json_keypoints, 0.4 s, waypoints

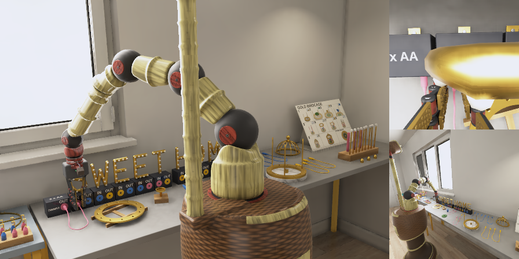R 670 321 46, 5 0 -100, 1 -100 0, 23. Base. Camera -814 683 671, 83 -52 -22, -54 -84 -3
{"arm": {"points": [664.7, 321.6, 165.4, 670.1, 342.3, 45.5, 670.6, 299.8, 45.7]}, "base": [0.0, 0.0, 0.000]}

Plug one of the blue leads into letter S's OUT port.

{"arm": {"points": [605.3, 321.5, 236.5, 610.5, 342.4, 116.5, 611.1, 299.9, 116.7]}, "base": [0.2, 0.0, 0.000]}
